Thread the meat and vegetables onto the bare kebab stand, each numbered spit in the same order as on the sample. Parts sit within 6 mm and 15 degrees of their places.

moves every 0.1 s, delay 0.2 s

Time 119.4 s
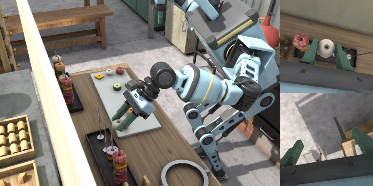C537 R530660633501600501519501402110e538635703 L485664420435571472460499592037e592650450

L495508497e496500501
L498512499e501502499
L500516500e505503498
L500521500e505507497
L500524499
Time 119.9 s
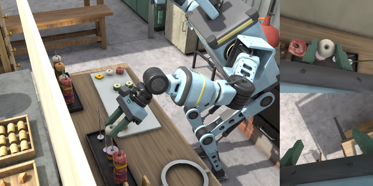C537 R530660633501600501519500402110e538635703 L481670418435571472460500592037e589651451

L500529500
L500531500
L500527500
L500521500
L500512500
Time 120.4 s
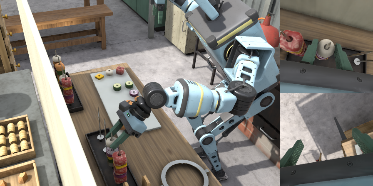C537 R530660633501600501519500402110e538635703 L481684418435571472460500592037e592656449

L500506500500500500515
hold
hold
hold
hold
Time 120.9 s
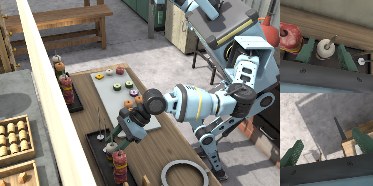C537 R530660633501600501519500402110e538635703 L481688418435571472460500592052e592658449

hold
L507495503
L515490507
L526482514
L531480523499501500500
L523490536500503500500
L509506548500505499497
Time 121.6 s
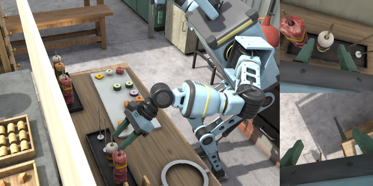C537 R530660633501600501519500402110e538635703 L491681424435570472460500592052e602657446

L497517554500506499500e501500499
L492521554500506500500
L491521553500506500500
L491523553501506500500
L491526549501506500500
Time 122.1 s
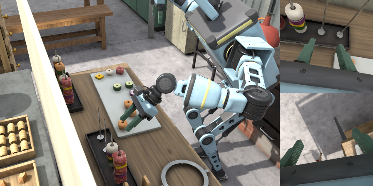C537 R530660633501600501519501402110e538635703 L491689451433570478469501595049e603658446

L492528543500505500500
L495525528
L498519514e493502502
L500511505
hold
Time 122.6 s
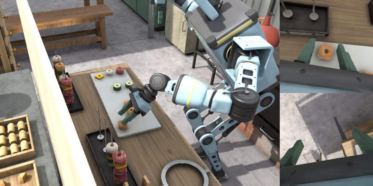C537 R530660633501600501519501402110e538635703 L488702470431571482475500597049e596661447

hold
hold
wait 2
L500501500500499500500
L500503500500496500500
L500504500500495500500
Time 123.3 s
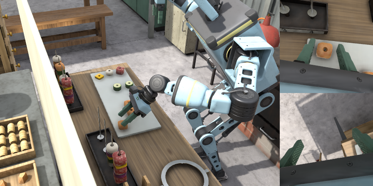C537 R530660633501600501519501402110e538635702 L488702470431570482475500597049e595661447

L500505500
L500506500
L500507500
L500506500
L500506500500499499500
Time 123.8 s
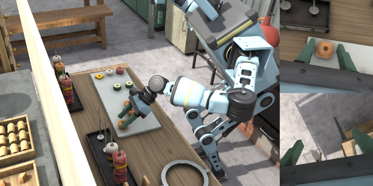C537 R530660633501600501519501402110e538635702 L488705470432570479471500596049e594662448

L500506500
L500506500500499500497
L500506500500500500496
L500506501500500500500
L500505500500500500497
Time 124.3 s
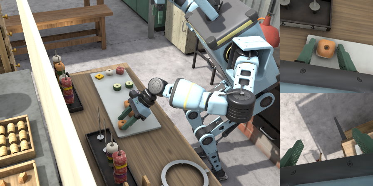C537 R530660633501600501519500402110e538635703 L488708470433571478470500595045e594663448

L500503500
L500501499500500500497
L500500500
L500500500500500500497
hold
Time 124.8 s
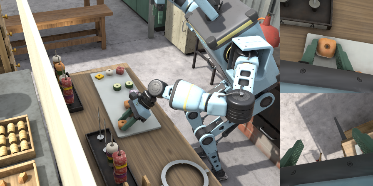C537 R530660633501600501519500402110e538635703 L488710470433571478470500595039e594664448

hold
L500494500
L500486500500500500497
L500473499500500500496
L499463495500499500508
L498457486500498500500e501485500
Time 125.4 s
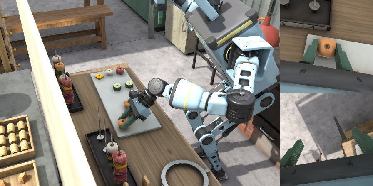C537 R530660633501600501519501402110e538635703 L488706470433571478470500595036e594662448

L497456477500497500500e502485500
L496458469500496500500e502486500
L495462465500496500500e501487500
L495463463500496501500
L495464463500496501500
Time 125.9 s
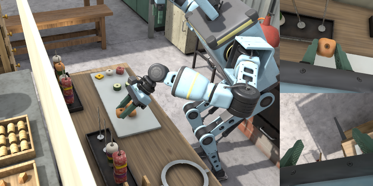C537 R530660633501600501519500402110e538635703 L486684459434571475465500594036e595655448

L496466466500497500500
L496469470500498500500
L497478478
L498487487
L499495494499499500500
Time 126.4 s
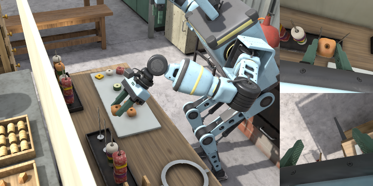C537 R530660633501600501519500402110e538635703 L484666441435571472460499592036e592650449

L500498498
hold
hold
L490501495
L481502491
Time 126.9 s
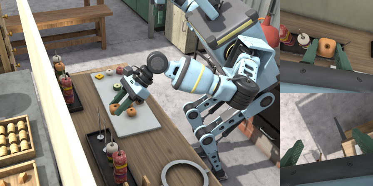C537 R530660633501600501519500402110e538635703 L484663439435571471459500591036e592650450

L478503491
L482503493
L489505495
L495508498
L498512499
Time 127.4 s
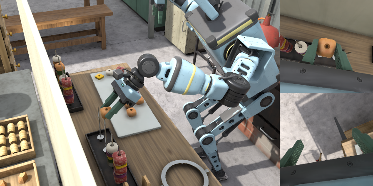C537 R530660633501600501519501402110e538635703 L475665435436571471459500591036e584649453

L500516500
L500525500e506508495
L500534500e505510496
L500542499e505513496
L500546500
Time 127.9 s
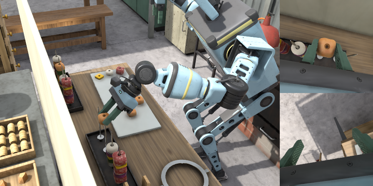C537 R530660633501600501519500402110e538635703 L474675435435571471459500591036e585653452

L500548500
L500547500
L500539500
L501529500
L500516500
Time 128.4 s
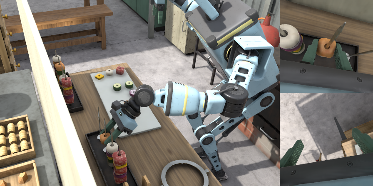C537 R530660633501600501519500402110e538634703 L474697435435571471459500591036e587660451

L500507500500500500513
hold
hold
hold
hold
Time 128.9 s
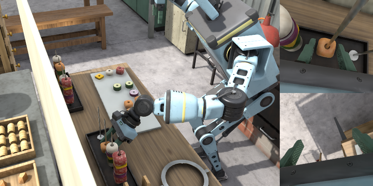C537 R530660633501600501519500402110e538634703 L474705435435571471459500591049e587664451

hold
L505496503
L511492506
L521484510
L529479516500501500500
L526478529500502500500e523490492
L517480541500504500503
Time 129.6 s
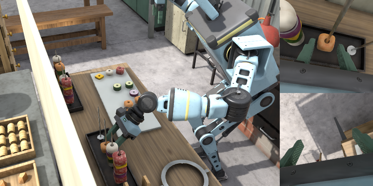C537 R530660633501600501519500402110e538634703 L481700438435571471460500591049e595662448

L506485550501505499500
L499489553501505499500
L495491555500505500500
L494491555500506500500e479492508
L494492555500506500500
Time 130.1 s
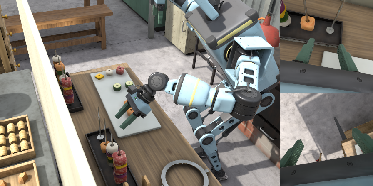C537 R530660633501600501519501402110e538635703 L486692462433571476466500594052e594659448

L494492555500506500500
L494497555500506499500
L493500555500506500500e473496514
L494504555500506500500e471497517
L494507555501506500500e471501518
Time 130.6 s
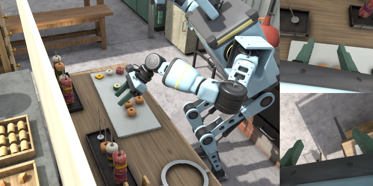C537 R530660633501600501519501402110e538635703 L483688491431571483477500597052e580656454

L494510554501506500500e471503520
L494511554500506500500e471503522
L494510554500506500500e470501526
L495512552500505500500e471502528
L495518545500504500500
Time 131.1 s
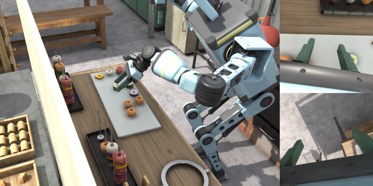C537 R530659633501600501519501402110e538635702 L480692518430571491487500599052e568657463

L496524536500503500500
L498523521
L499516509
L500508503
L500503501500501500500
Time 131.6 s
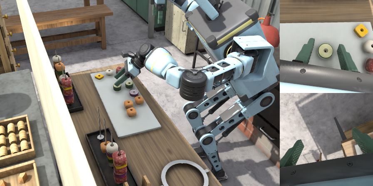C537 R530660633501600501519500402110e538634703 L478703539430571495493500600052e556662476

hold
hold
hold
L500502499
L500504499
L500505499
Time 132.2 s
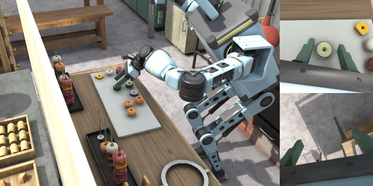C537 R530660633501600501519500402110e538634703 L478704540429571496494500600052e556662476

L500505499
L500506500
L500506500
L500506500500500500497
L500506500
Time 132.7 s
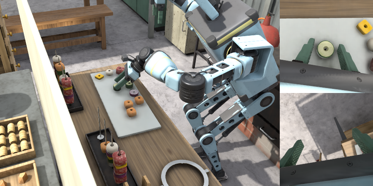C537 R530660633501600501519500402110e538634703 L478707539430571495494500600052e556664475

L500506500500500500497
L500504500
L500502500500500500497
hold
L500500500500500500497
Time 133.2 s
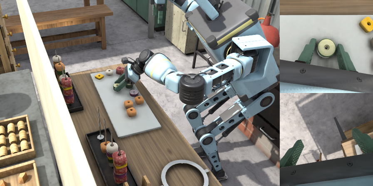C537 R530660633501600501519500402110e538634703 L478710539430571495494500600043e556666476

hold
L500500500500500500497
hold
L500496500
L500490500e500492499
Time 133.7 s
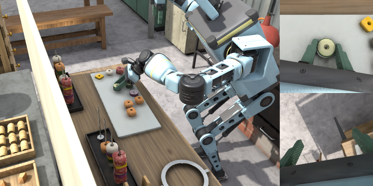C537 R530660633501600501519500402110e538634703 L478710539430571495494500600039e556666476

L500479498e501486498
L500466494500499500500e503481496
L499459484500497500500e507479492
L500464468500495500500e514482485
L499471454500494500500e521487478
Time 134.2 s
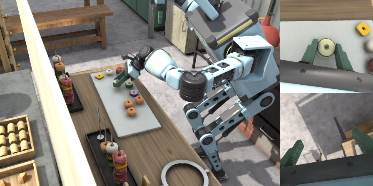C537 R530660633501600501519500402110e538635703 L478699537429571495493500600038e557658474

L499477447500494500500e524492476
L498479446500493500500e524494478
L498479445500492500500e522493482
L499480446500492500500e521493484
L499482446500492500500e521495485
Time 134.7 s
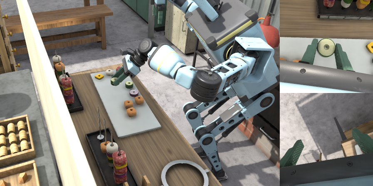C537 R530659633501600501519501402110e538634703 L477684512431571487481500598038e569653462

L499480446500493500500e519495487
L499479446500493500500e517495490
L499481446500493500500e516495491
L498480446500493500500
L499480447500494500500
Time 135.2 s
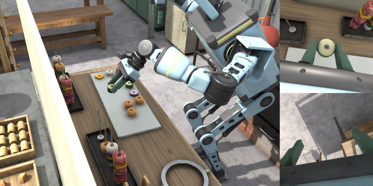C537 R530660633501600501519500402110e538634703 L477674483433571478468500595038e579650456

L499481451500495500500
L499484459
L499490472
L500494484499499501500
hold
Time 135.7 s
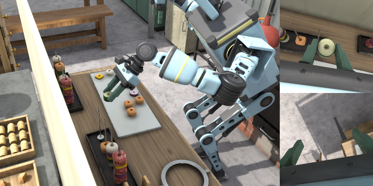C537 R530660633501600501519500402110e538634703 L476665458435571473460499592038e583649454

hold
hold
hold
L491501496
L482501492
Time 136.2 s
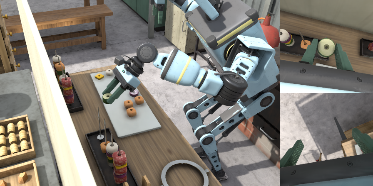C537 R530660633501600501519500402110e538634703 L476664455435570471460500591038e583649454

L479503492
L483504493
L490505495500500500500
L495507497
L498512499
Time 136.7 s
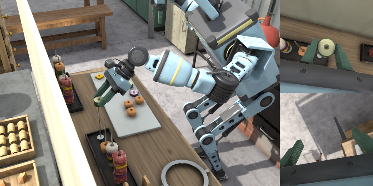C537 R530660633501600501519501402110e538634703 L468665451435571472460500591038e576649458

L499517500
L500525500e503507496
L500534500e506509495
L500542500
L500546500
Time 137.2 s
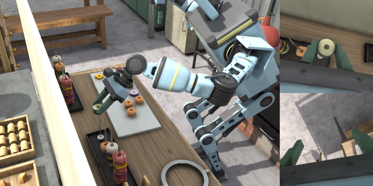C537 R530660633501600501519501402110e538635703 L467677451435571471460500591038e577653457

L500547500
L500546500500500500497
L500539500500500500496
L500529500500500500509
L501516500500500500497
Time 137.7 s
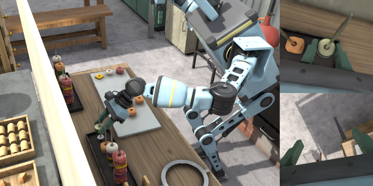C537 R530660633501600501519501402110e538635702 L467701451435571471460500591037e579662455

L501507500500500500515
L500501500
hold
hold
hold
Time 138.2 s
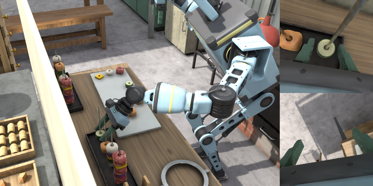C537 R530660633501600501519501402110e538635702 L467705451435571471460500592052e579664455

L500500500
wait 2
L505497502
L512492505
L522483511
L529478519500501500500e522489489
L527478531500504500500e520489491
L520481543500507499500e510491496
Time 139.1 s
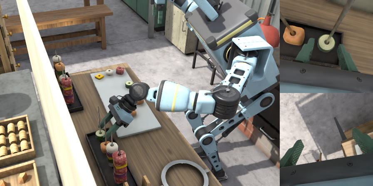C537 R530660633501600501519500402110e538635702 L474700455435570471460500592052e586662451

L510487552500508499500e498494501
L503491556501509500500
L499493557500510500500
L499492557500510500500
L499492557500511499500e480494511
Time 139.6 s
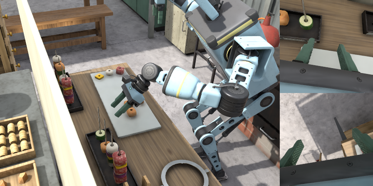C537 R530660633501600501519500402110e538635703 L481692479432570481473500596052e584659452

L499492557500511499500e477492514
L499493557500511500500e477494515
L499495558501512500500e477497516
L499499558501512500500e476498518
L499504557500511500500e476500519
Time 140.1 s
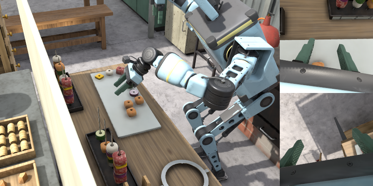C537 R530659633501600501519501402110e538635703 L481688510429571494492500600052e572656460

L499507557500511500500e475501522
L499508557500511500500e475501524
L499509557500511500500
L499509557500510500500
L500509556500509500500
